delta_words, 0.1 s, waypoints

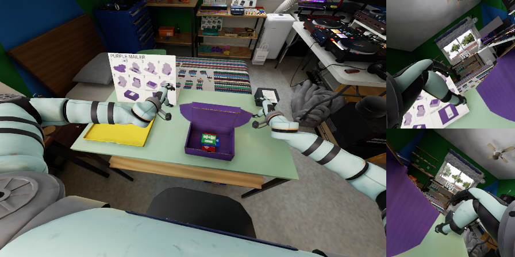R 297 455 436, -15 79 59, 23 -55 80, 63, tips 13 1 104, 18 78 105, 4 77 105. L -103 411 467, 34 76 55, -8 61 -79, 64, tips 13 -1 105, 18 -78 105, 3 -78 105. Base. Head 10 52. Camera 640, -1 82 57, 100 1 0

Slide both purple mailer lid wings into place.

R right 1 down 1 tipaway 0 close 1t500500500i500500500m500500500 L right 6 down 38 away 31 tipnear 4 ccw 1 tipright 1 close 1i500500500m500501500 B500500500 E499498
